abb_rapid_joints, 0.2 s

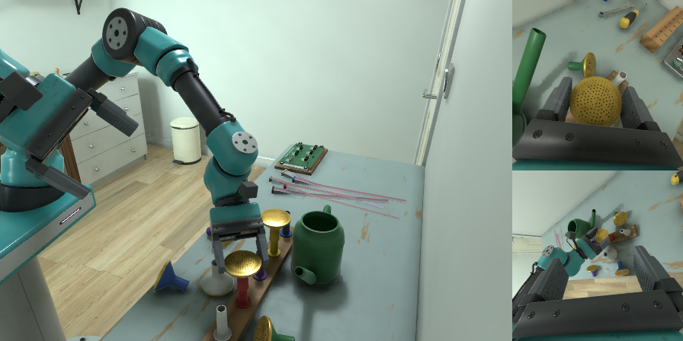R joints -7 5 128 -79 6 -78, 583 -225 370, 72 23 -66, -22 -82 -53, 94. L joints -17 56 78 64 25 75, 731 -101 123, 38 -75 -54, -89 -45 0, 68. Camera 869 -581 554, -21 87 -44, 97 23 0
T_ROB_R: MoveAbsJ [-7.5,5.5,127.9,-78.9,5.9,-78.2], vmax, fine, tool0;
T_ROB_R: g_MoveTo 94.0;
T_ROB_L: MoveAbsJ [-17.2,55.6,78.5,63.8,25.2,75.1], vmax, fine, tool0;
T_ROB_L: g_MoveTo 68.1;

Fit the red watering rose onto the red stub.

T_ROB_L: MoveAbsJ [-17.1,55.6,78.5,63.8,25.3,75.1], vmax, fine, tool0;
T_ROB_L: g_MoveTo 58.3;
